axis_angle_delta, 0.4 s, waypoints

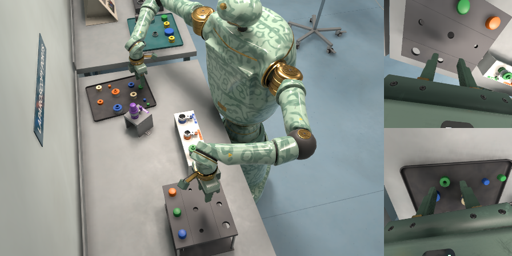R 344 -409 59, 0 1 -100, 11 99 1, 48. L 538 362 232, 0 0 -100, -23 -97 0, 40. Base. Camera 920 810 1254, -38 -52 -76, -80 59 0

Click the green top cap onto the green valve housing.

right position: -0.1 -0.8 -0.6; rotation: -0.04 -0.05 1.00 0.6
left position: 0.0 0.1 0.0
base: 0.0 0.0 0.0
